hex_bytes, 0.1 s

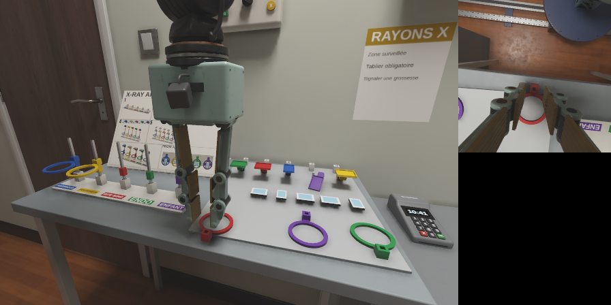R -46 213 327, -1 100 0, -95 -1 33, 32. Camera 284, 0 31 95, 100 1 0

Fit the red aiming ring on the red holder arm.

8007FF800800800800D15
